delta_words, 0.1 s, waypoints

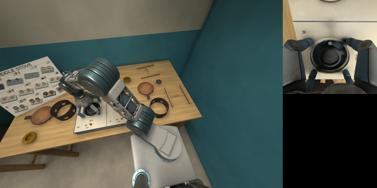R -360 634 320, -1 100 -1, -55 -1 -83, 130, tips 0 -74 157, 74 0 157, 0 75 157, -75 0 158. Base. Head -11 55. Camera 706, 0 82 57, 100 0 0

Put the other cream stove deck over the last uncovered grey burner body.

R up 4 tipaway 0 open 11t500494500i505500500m500505500r495500500 B500500500 E497500
